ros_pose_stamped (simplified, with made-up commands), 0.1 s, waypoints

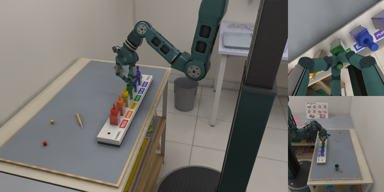R 409 12 133, 2 -1 -100, -85 -53 -1, 2, tips 0 -3 147, 10 6 150, -11 7 150. Base. Camera -28 949 706, 30 -79 -54, -93 -36 -1
pose: {position: {x: 0.4088, y: 0.0124, z: 0.1331}, orientation: {x: -0.874, y: 0.486, z: -0.010, w: 0.001}}
gripper: {position: 0.0022}
thumb: {thumb_x: 0.0000, thumb_y: -0.0033, thumb_z: 0.1473}
index: {index_x: 0.0103, index_y: 0.0059, index_z: 0.1504}
middle: {middle_x: -0.0114, middle_y: 0.0066, middle_z: 0.1505}
base: {forward: 0.0000, left: 0.0000, turn_left: 0.000}

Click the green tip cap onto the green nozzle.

pose: {position: {x: 0.4056, y: 0.0101, z: 0.1362}, orientation: {x: -0.876, y: 0.483, z: -0.008, w: 0.002}}
gripper: {position: 0.0197}
thumb: {thumb_x: 0.0000, thumb_y: 0.0129, thumb_z: 0.1367}
index: {index_x: -0.0184, index_y: -0.0109, index_z: 0.1277}
middle: {middle_x: 0.0183, middle_y: -0.0102, middle_z: 0.1276}
base: {forward: -0.0001, left: 0.0000, turn_left: 0.000}
